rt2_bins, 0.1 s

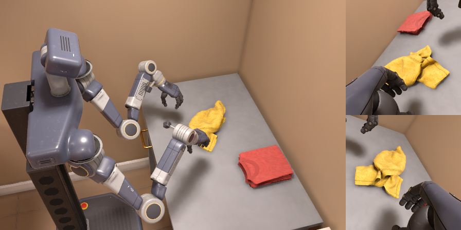R 523 -61 963, 0 0 -100, 77 64 0, 40, tips 15 19 124, 21 74 126, 4 75 125, -12 75 122, -28 77 110. L 484 220 963, 1 0 -100, -90 43 -1, 40, tips 15 -19 125, 21 -74 125, 4 -74 126, -13 -75 122, -28 -77 109. Base. Camera 203 -959 2180, 16 67 -73, 97 -24 0

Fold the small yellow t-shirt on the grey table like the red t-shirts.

0 136 134 122 128 128 128 150 128 128 128 128 128 128 128 127 128 128 127 128 128 128 128 129 118 122 128 128 123 149 128 128 128 128 128 128 128 128 128 128 129 128 128 128 128 128 128 128
